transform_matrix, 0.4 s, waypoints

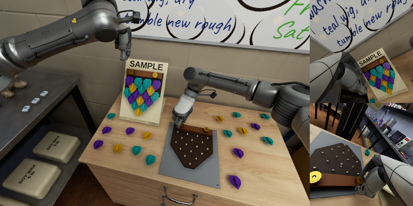R 613 -77 45, 2 1 -100, -80 60 -1, 17, tips 15 27 134, 17 72 135, 7 47 76, -11 44 67. L 654 162 362, 0 0 -100, -100 0 0, 5, tips 17 -35 122, 19 -66 124, 7 -47 80, -11 -44 71. Base. Camera 138 8 631, 72 7 -69, 9 -100 0
right matrix: -0.601 -0.799 0.016 0.613 -0.799 0.601 0.012 -0.077 -0.019 -0.006 -1.000 0.045; gripper: 0.017; thumb: 0.015 0.027 0.134; index: 0.017 0.072 0.135; middle: 0.007 0.047 0.076; ring: -0.011 0.044 0.067
left matrix: 0.000 -1.000 -0.002 0.654 -1.000 0.000 0.001 0.162 -0.001 0.002 -1.000 0.362; gripper: 0.005; thumb: 0.017 -0.035 0.122; index: 0.019 -0.066 0.124; middle: 0.007 -0.047 0.080; ring: -0.011 -0.044 0.071
base: 0.000 0.000 0.000

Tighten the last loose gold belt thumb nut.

right matrix: -0.242 -0.970 0.001 0.612 -0.970 0.242 -0.004 -0.077 0.004 -0.002 -1.000 0.043; gripper: 0.015; thumb: 0.015 0.028 0.134; index: 0.017 0.070 0.135; middle: 0.007 0.047 0.075
left matrix: 0.000 -1.000 -0.003 0.654 -1.000 0.000 -0.001 0.163 0.001 0.003 -1.000 0.362; middle: 0.007 -0.047 0.081
